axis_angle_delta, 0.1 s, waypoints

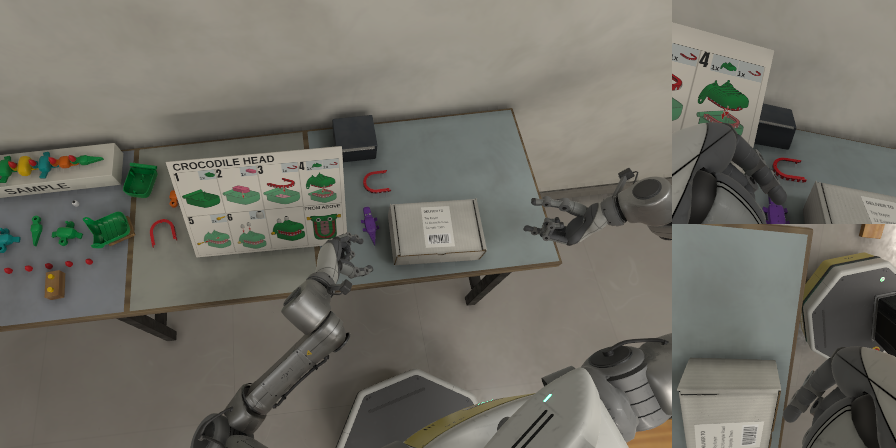R 445 -379 220, 63 75 -21, -41 10 -91, 46, tips 12 8 134, 16 93 135, 7 47 80, -11 44 71. L 516 18 175, -4 -77 -64, -100 5 1, 35, tips 13 -15 134, 16 -86 135, 7 -47 80, -11 -43 71. Base. Camera 196 191 1209, 37 -12 -92, -36 -93 -2

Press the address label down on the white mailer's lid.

right position: 0.0 0.0 0.0; gripper: 4.5; thumb: 0.0 0.0 0.0; index: 0.0 0.0 0.0; middle: 0.0 0.0 0.0; ring: 0.0 0.0 0.0
left position: -0.1 2.3 0.6; rotation: 0.71 -0.52 0.47 0.1; gripper: 3.5; thumb: 0.0 -0.1 0.0; index: 0.1 0.0 0.0; middle: 0.0 0.0 0.0; ring: 0.0 0.0 0.0
base: 0.1 0.0 0.0
